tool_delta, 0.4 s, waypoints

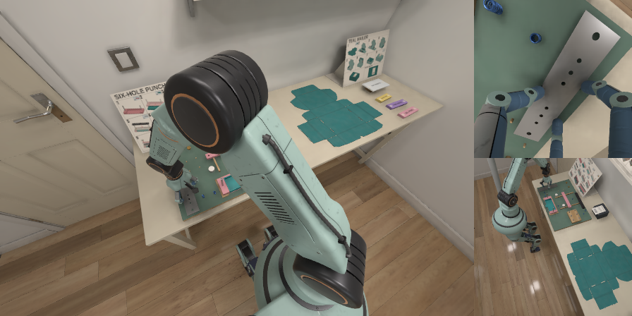R -223 650 278, 0 100 3, -91 1 -42, 66, tips 0 -22 145, 39 31 147, -39 31 146. Base. Head -26 56. Camera 1469, 0 83 56, 100 0 0

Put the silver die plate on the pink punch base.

R500500489500500500484t500513493i500491500m500491500 B500500500
